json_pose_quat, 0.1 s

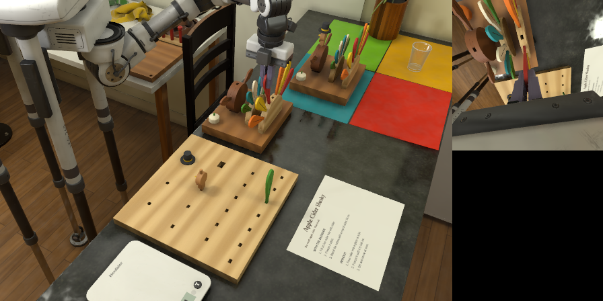R 712 -94 207, 0 0 -100, 92 -39 0, 5. Base. Camera 691 -1056 844, -6 73 -68, 99 10 2
{"arm": {"position": [0.712, -0.094, 0.207], "rotation": [0.001, -0.833, -0.553, -0.001], "gripper": 0.005}, "base": [0.000, 0.000, 0.000]}

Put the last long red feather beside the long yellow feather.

{"arm": {"position": [0.713, -0.092, 0.202], "gripper": 0.000}}
